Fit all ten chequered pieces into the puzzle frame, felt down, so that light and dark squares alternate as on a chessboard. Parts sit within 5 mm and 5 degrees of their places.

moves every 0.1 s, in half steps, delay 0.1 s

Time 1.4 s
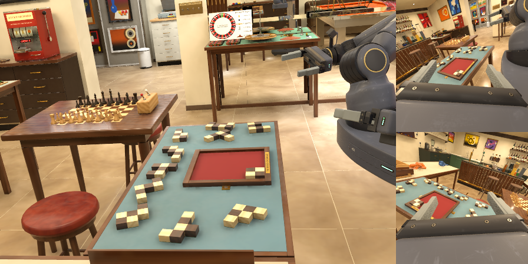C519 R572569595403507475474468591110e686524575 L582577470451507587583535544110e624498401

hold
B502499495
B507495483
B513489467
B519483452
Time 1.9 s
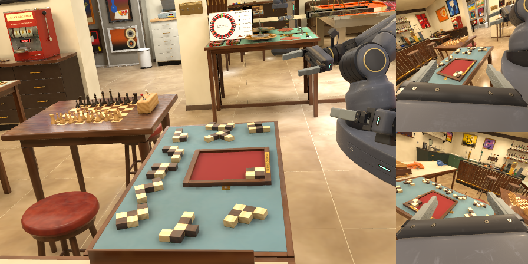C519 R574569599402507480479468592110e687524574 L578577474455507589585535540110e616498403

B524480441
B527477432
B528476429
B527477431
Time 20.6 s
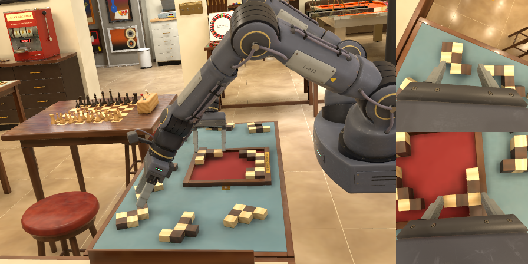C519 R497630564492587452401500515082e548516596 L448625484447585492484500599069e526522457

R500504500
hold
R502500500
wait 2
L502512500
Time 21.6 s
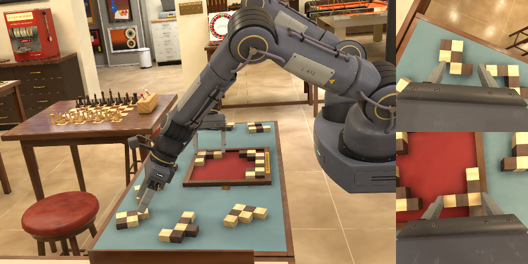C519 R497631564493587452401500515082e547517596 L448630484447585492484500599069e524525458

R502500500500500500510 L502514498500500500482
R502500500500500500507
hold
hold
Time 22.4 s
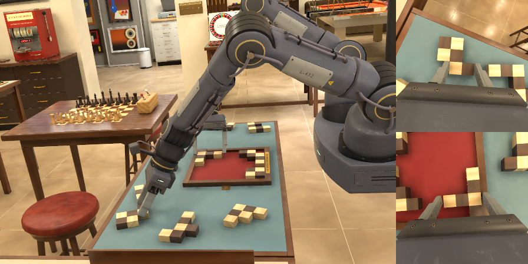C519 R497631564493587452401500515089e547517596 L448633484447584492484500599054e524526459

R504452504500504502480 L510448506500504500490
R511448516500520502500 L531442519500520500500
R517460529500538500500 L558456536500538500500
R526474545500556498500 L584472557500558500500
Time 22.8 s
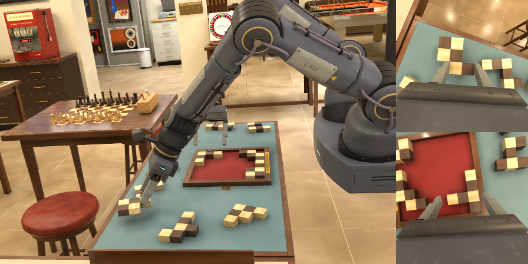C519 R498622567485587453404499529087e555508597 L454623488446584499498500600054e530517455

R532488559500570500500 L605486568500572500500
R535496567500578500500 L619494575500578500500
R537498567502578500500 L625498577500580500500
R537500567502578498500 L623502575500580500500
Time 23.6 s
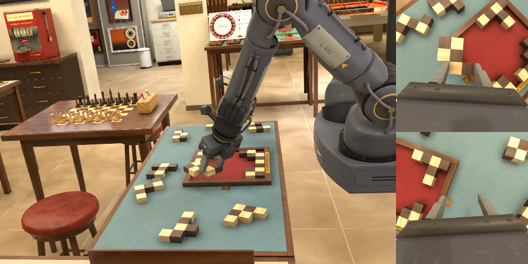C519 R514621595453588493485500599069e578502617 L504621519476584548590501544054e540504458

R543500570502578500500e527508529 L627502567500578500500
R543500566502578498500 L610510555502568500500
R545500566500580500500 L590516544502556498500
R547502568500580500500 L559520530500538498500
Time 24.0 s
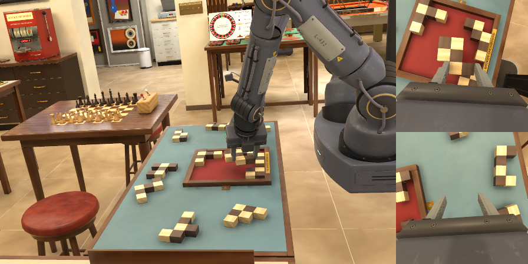C519 R523621610457588519541500591069e583503621 L527623531502584554600500496054e540503468

R551500570500580500500 L537520517500522500500
R551500566500580498500 L516514507500510500500
R551500564500578498500
R551500562500576500500
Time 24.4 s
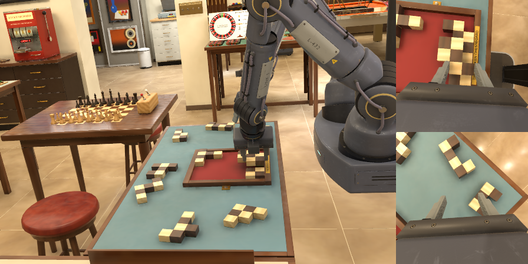C519 R533622624475588540585500553069e583503621 L531626533509584553599499485054e537505471

R551500560500576500500
R546504552500568500500
R538510540500554500500
R525514527500536500500
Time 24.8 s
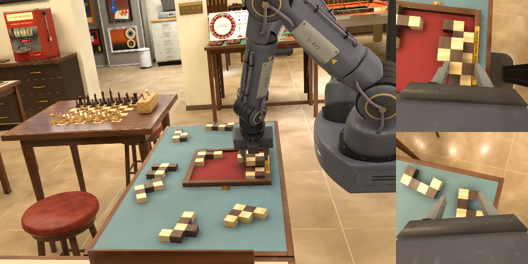C519 R542623635497589546600500506069e583504623 L531626533508584553599500485054e537505471

R515514513500520500500
R508508504
R502500502500502500500
hold
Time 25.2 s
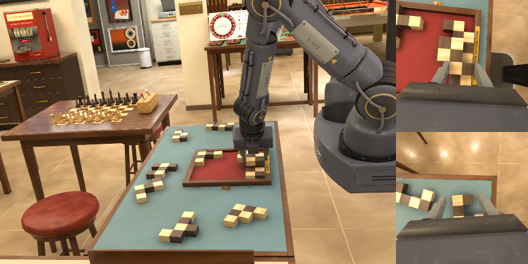C519 R544625638501589546600500497069e582506624 L531626533508584553599500485054e537505471

R500498498
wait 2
L502500496
R502498496
hold
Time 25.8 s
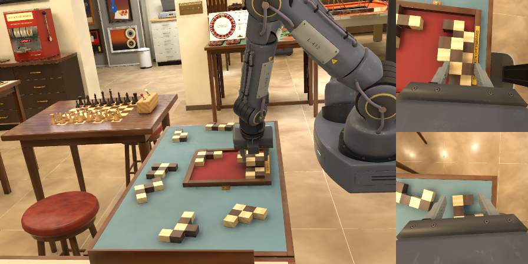C519 R544625637501589546600500497069e582506624 L531626533508584553599500485054e537505470

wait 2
L500500500
L498504502502502502500
L500506500
L500508498500500500500
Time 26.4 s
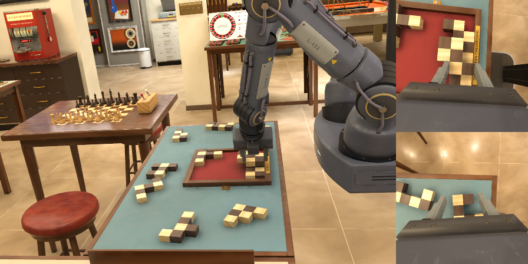C519 R544625637501589546600500497069e582506624 L531627534508584553599500484054e536507470

L502510498
L502514500
L502516498
L502512498
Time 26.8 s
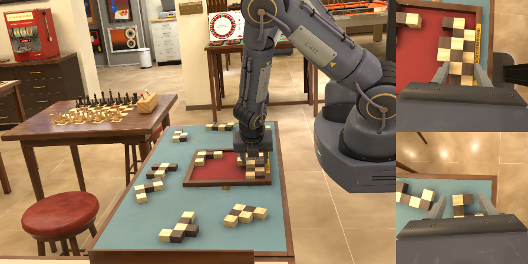C519 R544625637501589546600500497069e582506624 L531630533508584553599500485054e533510469

L502508498
L502504498
L502502498
hold
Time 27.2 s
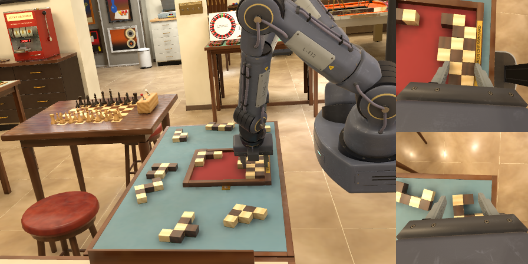C519 R544625637501589546600500497069e582506624 L531631533508584553599500485054e532511469

hold
R502514498e493516512
R502528498
R504532498
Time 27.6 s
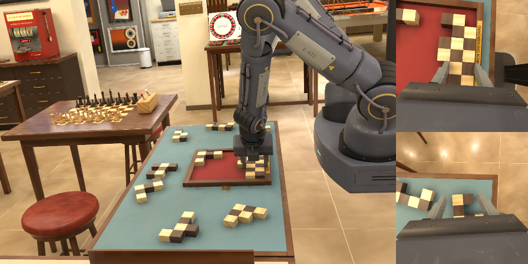C519 R544628637501589546600500497069e580508626 L531631533508584553599500485054e532511469

R502526498
R502520498
R502512498500500500482 L502500500500500500510
L502500500500500500507
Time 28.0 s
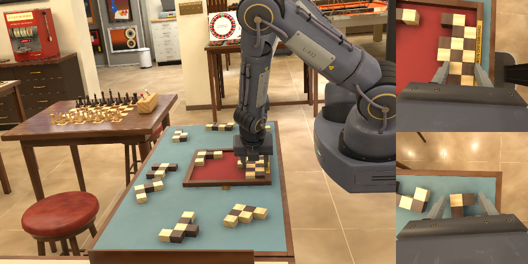C519 R544633637501589546600500497069e577512627 L531631533508584553599500485054e532511469

R502500500
hold
hold
hold
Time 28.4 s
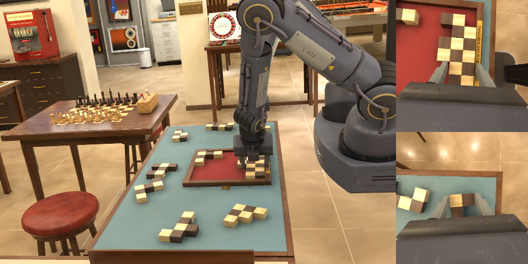C519 R544633637501589546600500497055e577512627 L531631533509584553599500485061e532511469

R502494498500500500490 L502494498
R502472496500500500490 L500474496
R498448494502496500490 L498452490500494500536
R489442482502480500500 L491450466500480500500
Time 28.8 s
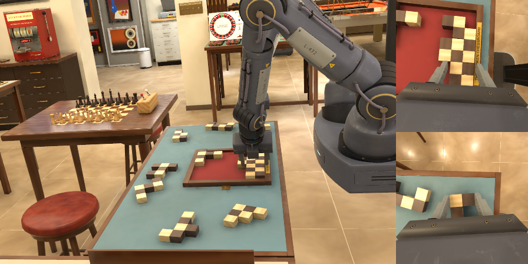C519 R544628637501589546600500498054e580508625 L530627533508584553599500486061e537506470

R481454465500462500500 L479460435498464500500
R470472447500442500500 L464478399496446500500
R461484436500430500500 L457490378494434500500
R463492437500432500500 L459500382496436498500
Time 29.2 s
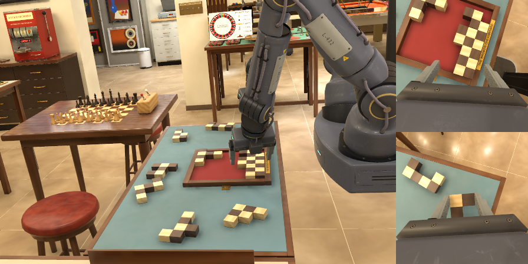C519 R538621627484589544593500536054e583503621 L524621514488586550597500523097e546501452

R470498443500442500500 L466502397496444498500
R472500447500444500500 L466502399496444498500e538526396
R469500439498436500500 L463502385496436498500e546520408
R465498429498426500500 L459504374496432498500e549514426
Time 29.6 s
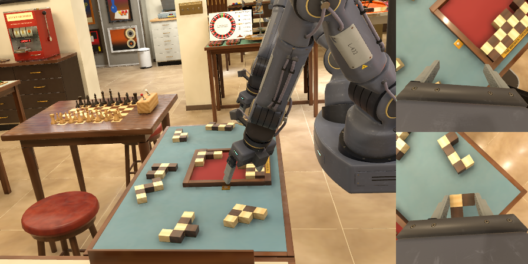C519 R531621615467589532568499573054e583502620 L516622491470587539578499562097e554505431

R463498425500422500500 L463508383496438496500e540514444
R463500423500420502500 L472512403496448496500e526516459
R465500425498422502500 L482514441498466498500e509518472
R467500423498422500500 L491514464498480500500e499520478
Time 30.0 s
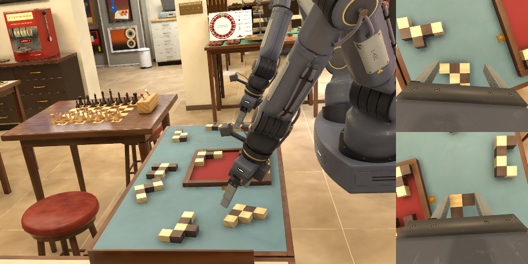C519 R522621597454589505510500600054e582503620 L509624470460589523549499587097e560508421

R469498423500422500500 L497510486e498514488
R469498423500422500500 L500502496500498500500
R471500423500420500500
R471498425500422500500
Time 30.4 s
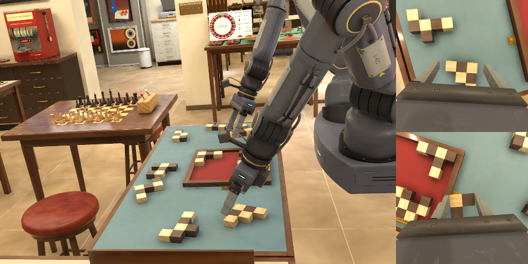C519 R516622583457589482461500592054e574501611 L508625469460589522547500588097e560509420

R473498423500420500500
R475498423500420500500
R477500427500422500500
R477500429500424500500
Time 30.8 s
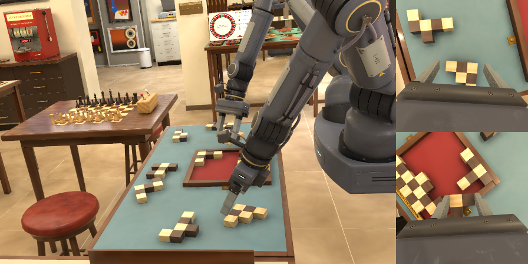C519 R510622567474589462416499555054e562501595 L508625469460589522547500588097e560509420

R482506441500434500500
R486512453498446500500
R491520470498466500500
R495520484500480500500
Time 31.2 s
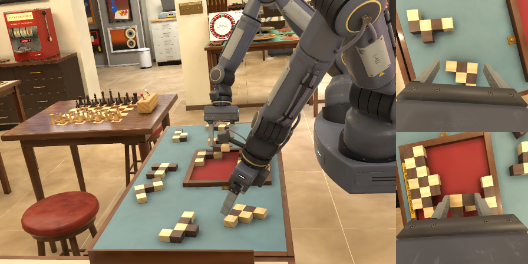C519 R506625556492589455402500518054e554507589 L508625469460589522547500588097e560509420

R500512494
hold
hold
hold
hold
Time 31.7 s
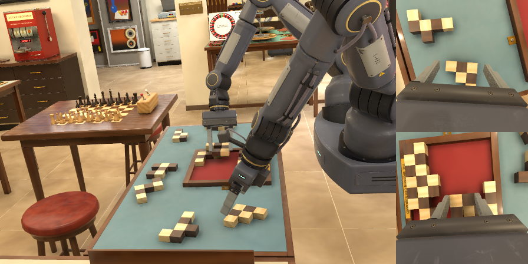C519 R506626555493589455401500515054e552508589 L508625469460589522547500588097e560509420

hold
R502498504 L502500502
hold
R502498504 L502498502
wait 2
R502502500
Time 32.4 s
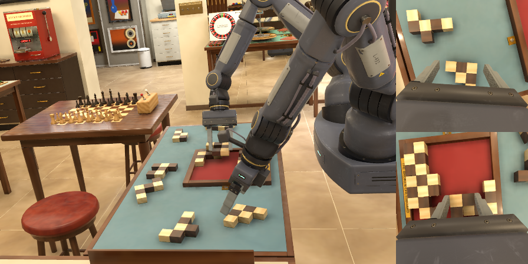C519 R506626556493589455401500515054e552508589 L508625469460589522547500588097e560509420

R504504500
R504504500
R502504500
R502504500
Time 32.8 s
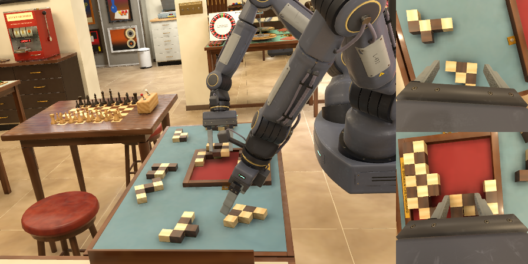C519 R506627556493589455401500515054e552509589 L508625469460589522547500588097e560509420

R502504500
hold
hold
hold
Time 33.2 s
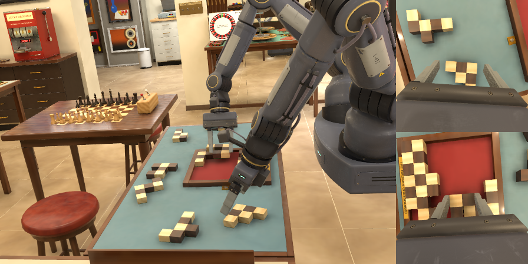C519 R506628556493589455401500515054e551509590 L508625469460589522547500588097e560509420

R502506500500498500500 L502514502
R502514500 L502526502
R500516500 L502532502
R500510502 L502528500
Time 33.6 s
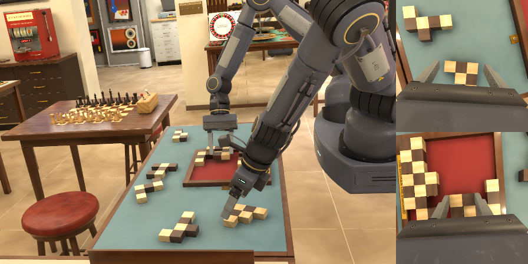C519 R506631556494589454401500514054e550511590 L508630469460589522547500588097e557516416

R502506502 L502520502
R502506502500500502510 L502512502500500500482
R502504502500500500507
R502500502500500500500
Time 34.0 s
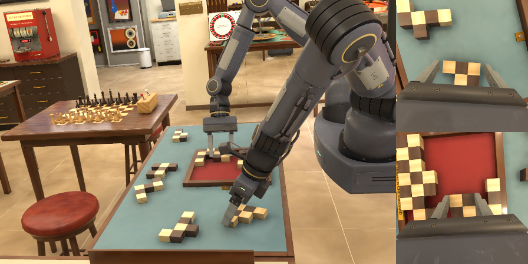C519 R506632556493589454401500514054e549512590 L508633469460589522547500588097e556520413

hold
hold
hold
R502494500 L502494502500500502490
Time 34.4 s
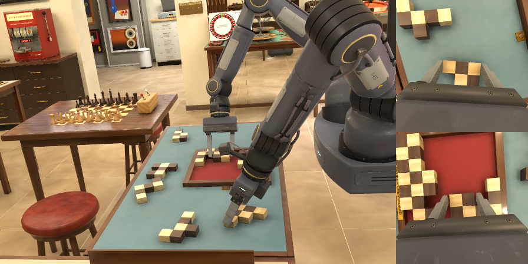C519 R506632556493589455401500514061e549512590 L508633469460589522547500588083e556520413

R502474502500502500500 L502472504500498502490
R504452508500506500508 L500448508500494500490
R507448532500518500500 L497444526500480500500
R508460558502536500500 L492456550500462500500
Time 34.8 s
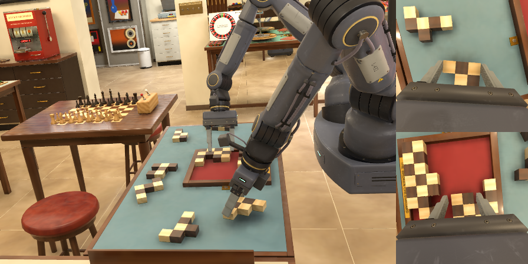C519 R507624559490589455402500520061e555506590 L508625472458589519541500591082e558511419

R510478586502554500500 L489474577500444500500
R513488610502568500500 L484486597500428500500
R515496621502574498500 L484494605500422500500
R517500621502576498500 L486498605500420500500
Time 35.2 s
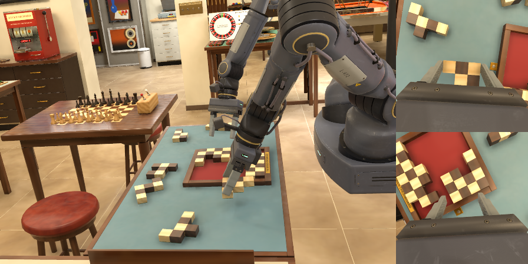C519 R509621580472590465422500562069e564500598 L505621491454589497493499600082e538520432

R517502621502576498500 L490498602500420500500
R519502621502576496500 L492498602498420500500
R521502621502576496500 L492498604498420500500
R521500623502576496500 L492500606500418500500e460552638
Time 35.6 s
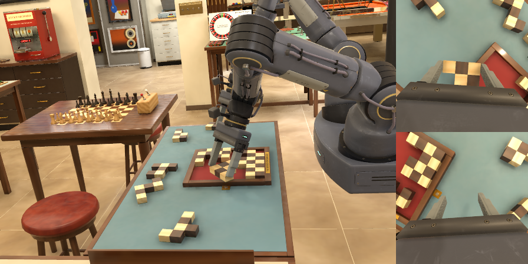C519 R512622606460591486467500595069e570499603 L502621513464589472439501579082e522529462

R523500623502576496500 L492498608502420502500e475554631
R521502621502576498500 L492500606502422502500e489554625
R520506603502566498500 L494506592500432502500
R518510585500554498500 L495512576500442500500
